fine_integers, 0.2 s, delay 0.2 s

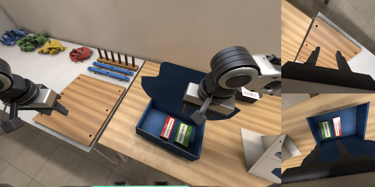R 295 -181 197, 6 -5 -100, 44 90 -2, 52. L 313 300 182, 14 0 -99, 0 100 0, 50. Base. Head 0 52. Camera 115 0 542, 62 0 -79, 0 -100 0
29500,-18054,19719,6929,29911,-512,5190,31331,30034,18248,32,30000,-68,5022,0,0,0,-4,9053

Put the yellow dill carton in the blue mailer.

28029,-25075,26597,7050,31556,-270,5190,31331,30063,18247,30,30000,-64,5022,0,4,-2,1,9047
